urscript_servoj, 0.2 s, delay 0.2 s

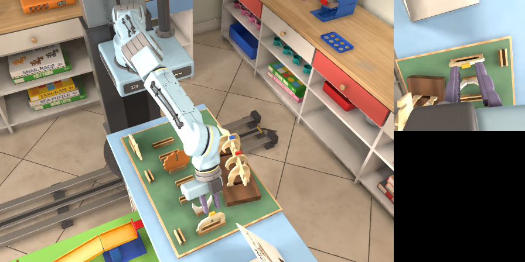R joints 14 68 31 46 -50 53 -2, 846 -39 128, 45 0 -89, 1 -100 0, 24. Torso joints 519. Camera 1331 -326 1021, -61 29 -73, 43 90 0
servoj([0.2399, 1.1948, 0.5490, 0.7998, -0.8784, 0.9278, -0.0391])
rq_move(171)
set_torso([0.519])

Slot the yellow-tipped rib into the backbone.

servoj([0.2376, 1.2025, 0.5453, 0.8002, -0.8785, 0.9130, -0.0284])
